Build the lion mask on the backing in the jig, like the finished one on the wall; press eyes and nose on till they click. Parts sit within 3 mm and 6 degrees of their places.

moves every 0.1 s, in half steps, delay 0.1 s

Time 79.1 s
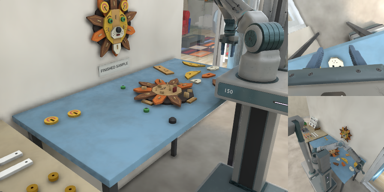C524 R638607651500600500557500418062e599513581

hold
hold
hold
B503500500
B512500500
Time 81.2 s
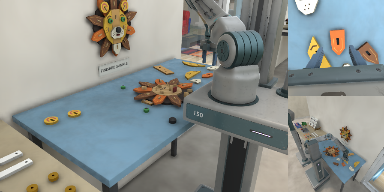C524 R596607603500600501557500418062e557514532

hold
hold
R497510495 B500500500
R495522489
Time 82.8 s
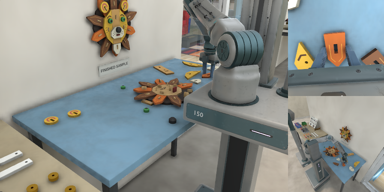C524 R595624600500600500557500418045e557521535

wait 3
R500490500
R499474498500498500500
R494448487500492500500
R484430472500482500500
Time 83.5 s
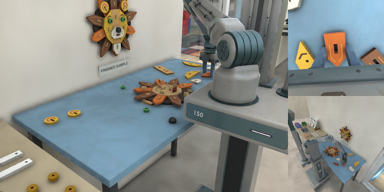C524 R595621600500600500558500418045e556517533

R470434448500466500500
R458448423500452500500
R447470401498440501500
R441488389497432499500
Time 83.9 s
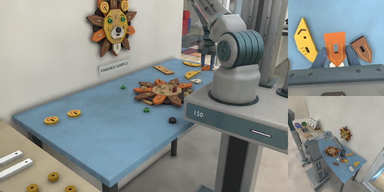C524 R589609590500600501575501433045e552503525

R438498383497428499500
R437498381499426498500
R437498381500426500500
R437500381498426501500
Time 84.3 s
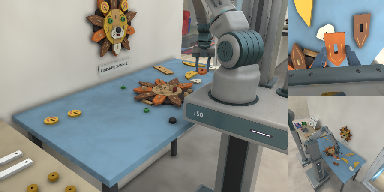C524 R576608565500600501598500480045e549485511

R436500382497426499500
R436500384497428499500
R437498386498428501500
R442502390498432501500
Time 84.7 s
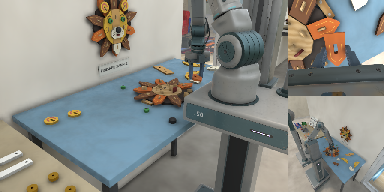C524 R562608540500600500594500535045e550474497

R451512408500444500500
R461522430500458500500
R477524458498474501500
R490522480498488501500
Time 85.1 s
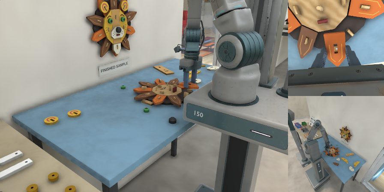C524 R551611519500600501569500572045e550470490

R497514495
R500504500500498500500
R500500500
hold
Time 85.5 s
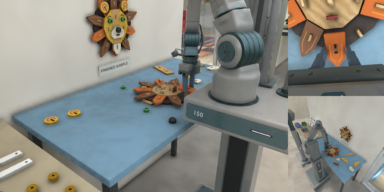C524 R550613517500600500566500575045e551471492

hold
R498504501
R496508500
R496510500
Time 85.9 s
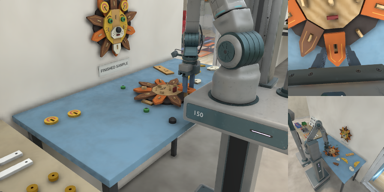C524 R550614517500600500566500575045e550471492

R498510501
R500510500
R500510500
R500516500
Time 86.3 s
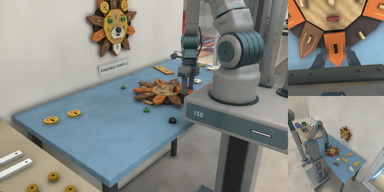C524 R550616517500600500566500575045e550473495

R500522500
R500524500
R499522498
R500514500
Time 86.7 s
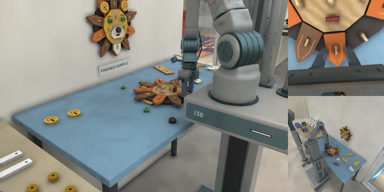C524 R550621517500600500566500575045e551477501

hold
hold
R499502498500500500510
R499502498501500502508
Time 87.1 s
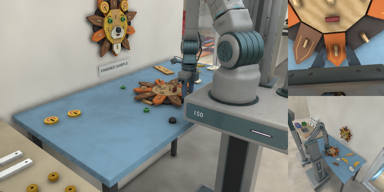C524 R550622517500600500566500575055e551477502

hold
R503498501500500500500
R500492500
R498482501
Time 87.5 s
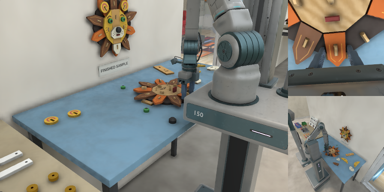C524 R550621517500600500566500575053e552477501

R504466505500502500500
R510446511500506500500
R523442524500514500509
R541452542500526500500
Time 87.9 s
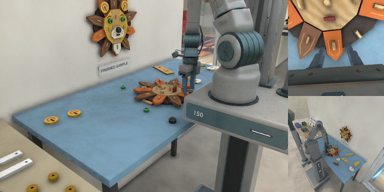C524 R552611520499600501570500571055e552470491

R560472564500538500500
R575488581500546500500
R583498588499552498500e506526548
R587502591499554498500e504534554
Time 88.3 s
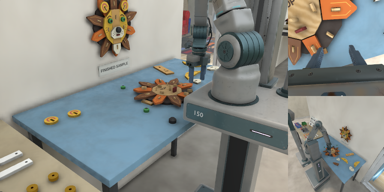C524 R565607533499600500587500549062e555470493

R586502594502554499500e510538557
R588500593502554499500
R586500589500554500500
R583504586500552500500
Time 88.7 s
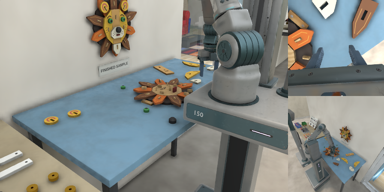C524 R584608553500600500599500511062e556478505

R574514577502546499500
R557530561502536499500
R537536540502524499500
R520532522501512502500
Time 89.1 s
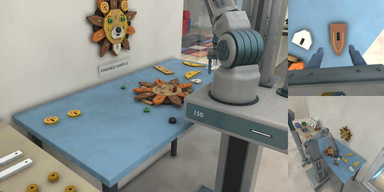C524 R598613569500600500598500478062e561492520

R506520508
R501510502
R500502500502500499500
hold
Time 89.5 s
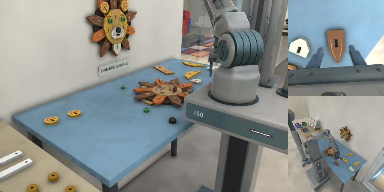C524 R599616570499600500597501476062e562494522

hold
R500512500
R500528500500502500500
R502538499
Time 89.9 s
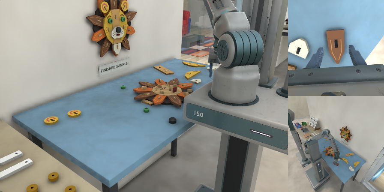C524 R599617570500600501597501476062e562495522

R500538500
R500526500
R500514500500500500460
R500506500500502500460
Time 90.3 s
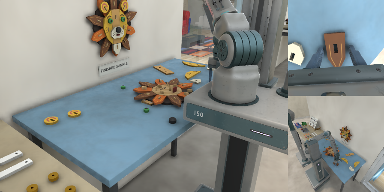C524 R600624570500600500597501475047e564499526

R500504500500500500460
R500504500500500500490
R499504498500500500490
R499504498500500500490
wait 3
R499490498
R499472498500498500500
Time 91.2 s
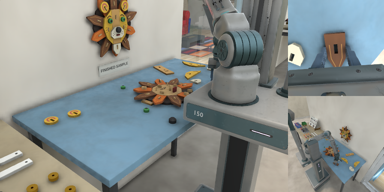C524 R600624570499600500597501475045e564499525

R492446493500490500500
R480430483499478498500
R464432471499460498500
R450448458500444500500
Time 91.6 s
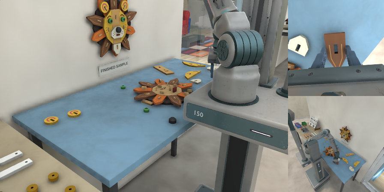C524 R598614569500600501599500483045e562492520

R440470449500430500500
R434488443500422500500
R430498443497420499500
R432500442497420499500
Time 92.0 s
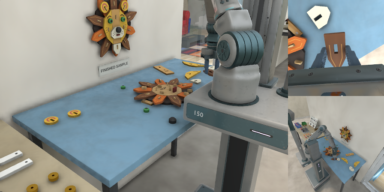C524 R585607558500600501595500532045e560480509

R432500442500420500500
R431500440500422500500
R432502442500422500500
R433506446498424501500
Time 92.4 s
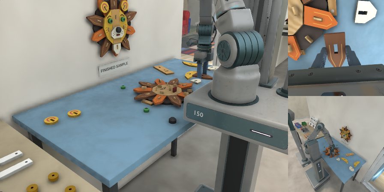C524 R569607544500600501554499584045e559473499

R444518454498436501500
R457534463500452500500
R473538477500470500500
R488530490500486500500
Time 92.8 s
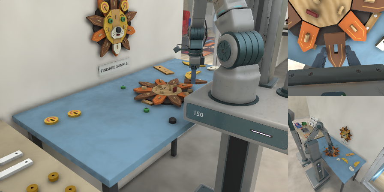C524 R558612535500600501513499599045e557474500

R496516497
hold
hold
hold
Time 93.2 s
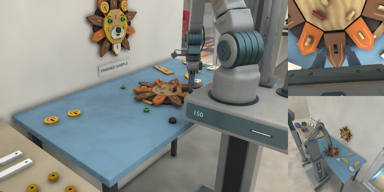C524 R557616534500600501510499600045e557475502

R502504499
R502508499499498503500
R500510500
R500510500
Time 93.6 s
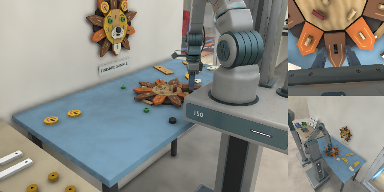C524 R557617534499600500509500600045e558476503

R499510498
R500512500
R500512500
R500512500
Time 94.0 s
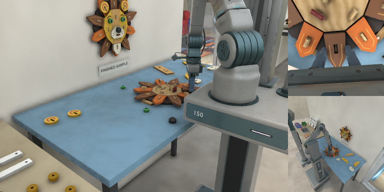C524 R557619534499600500509500600045e558478506

R500512500
R500512500
hold
R500502500
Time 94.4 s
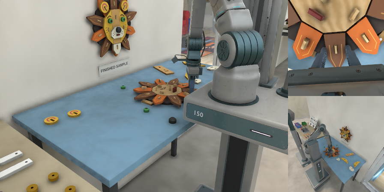C524 R557622534499600500509500600045e558480507

hold
hold
R500502500500500500510
R500502500500500500508
hold
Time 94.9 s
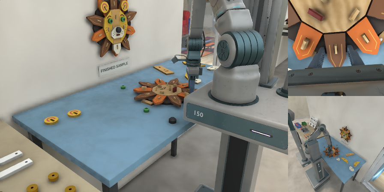C524 R557622534499600500509500600053e558480508

hold
R500492500
R500482500
R502466504500498500500
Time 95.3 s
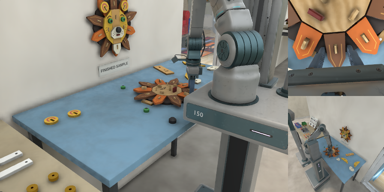C524 R557620534499600500509500600053e559479506

R503448512499494498500
R511442530499484498517
R517452554500470500500
R528470580500456500500
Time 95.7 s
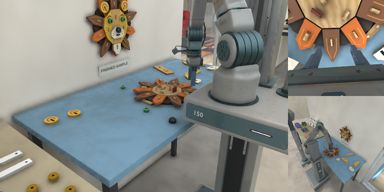C524 R559609541499600500496500600070e561473500

R536488600500444500500
R538500609500438500500
R539506610500436500500
R534514597502444499500
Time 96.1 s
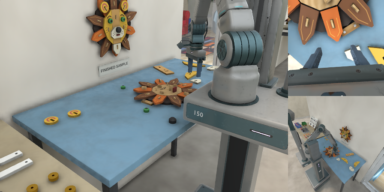C524 R567608563500600499454501589070e569480510

R526530576502456499500
R518538551502472499500
R509532527502486499500
R503520510503494501500
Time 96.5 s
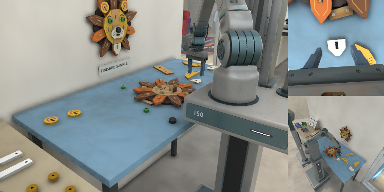C524 R571614575501600499435501576070e573488518

R501508502
R502502499500500500500
hold
hold
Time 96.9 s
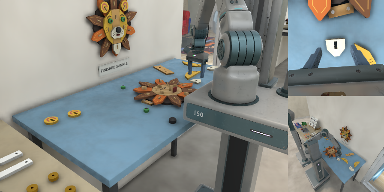C524 R572616575500600500434500575070e574490520

R500512500
R500526500500502500500
R501536497
R501536497500502500500
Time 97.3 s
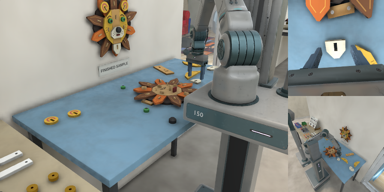C524 R572620575500600500434500575070e574493522

R501526497
R500514500500502500460
R500506500500500500460
R500504500500500500460
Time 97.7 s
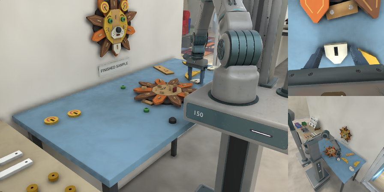C524 R572624575500600500435500576053e574495524

R500502500500500500490
R500502500500500500490
R500504500500500500490
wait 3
R500488500e492492493
R499472498500502500500
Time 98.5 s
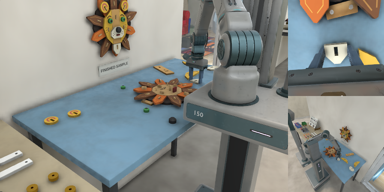C524 R572623575500600500435500576053e573495523

R494446487500510500500
R488430470500520500500
R477432444500538500500
R468450422500556500500
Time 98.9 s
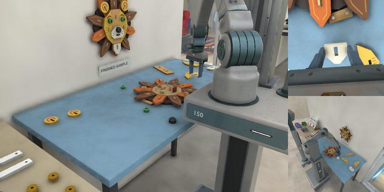C524 R570612571500600500444500583053e571488517

R460474404500570500500
R456490392499578498500
R454498389499580498500
R454500389500580500500
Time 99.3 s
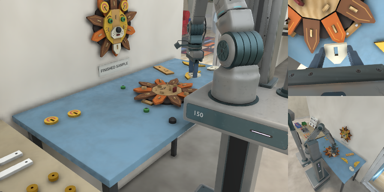C524 R560607547501600501501499600053e559474500

R455500391498580501500
R457502394498578501500
R465510410500566500500
R473520431500550500500
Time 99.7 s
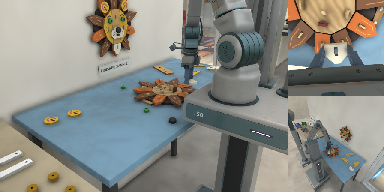C524 R551608524500600501554499584053e550469489

R484526459498532501500
R492524479498516501500
R496514493
R499504498
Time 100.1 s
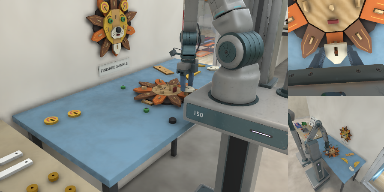C524 R548613519500600500567500575053e548471491

hold
hold
R500506500
R498510501
R498512501
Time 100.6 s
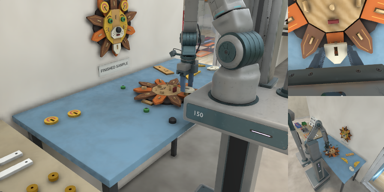C524 R548614518500600500566500575053e548472492

R498510501
R500510500
R500512500
R500512500
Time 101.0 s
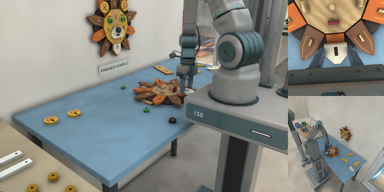C524 R548616519500600500566500575053e548473494

R500512500501500502500
R500512500
R500512500
R500508500
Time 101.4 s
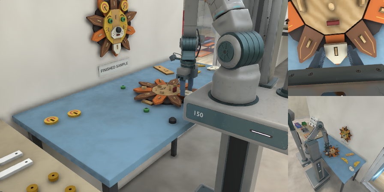C524 R548618519500600500566500575053e549475498

hold
hold
R500504500500500500510
R500504500500500500508
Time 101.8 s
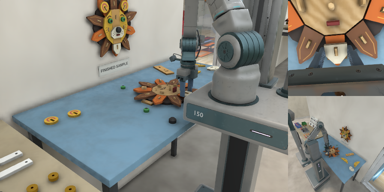C524 R548619519499600500566500575063e550475499

hold
hold
R500492500
R500480500
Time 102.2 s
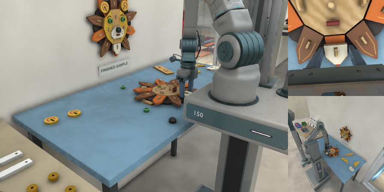C524 R548619519499600500566500575061e550475498

R501464506500504500500
R503448516500508500500
R509450540500518500513
R516466568499532498500
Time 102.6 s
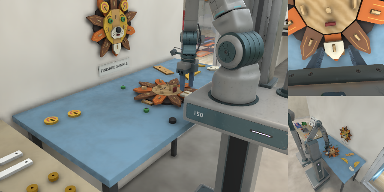C524 R549610523499600500571500570072e549470490

R523484593499544498500
R527496614502554499500
R532500625502560499500
R532502629500560500500
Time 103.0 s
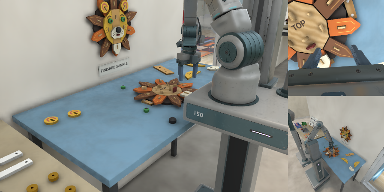C524 R555607546500600500593500538074e544476498

R532502629500560500500
R531500627502560499500
R531500627502560499500
R529502628503560501500
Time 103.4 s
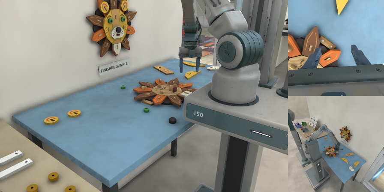C524 R562607574500600500600499494074e541491512

R530502625503560501500
R529502624502560499500
R527514609500552500500
R521532588501542502500
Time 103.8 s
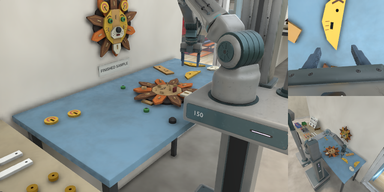C524 R568608600501600499588499452074e543510526

R516538559503528501500
R509534531503514501500
R502522513503506501500
R500510504
